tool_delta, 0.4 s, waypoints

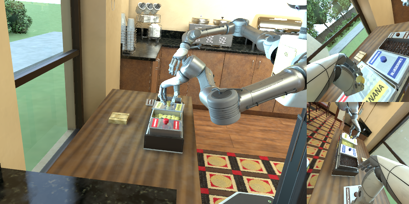R 194 422 1625, 0 100 0, -59 0 -81, 104, tips 8 -13 131, 24 113 135, 7 115 134, -11 115 130. L 108 473 1218, 0 100 0, 90 0 -44, 17, tips 15 -31 134, 26 -65 136, 6 -64 135, -11 -58 132. Base. Camera 660, 3 37 93, 100 -7 0

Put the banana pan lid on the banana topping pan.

R500500500t500500501i500502499m500499499r500500500 L511494519500499491485t502481495i497514495m501505498r500500500 B500500500
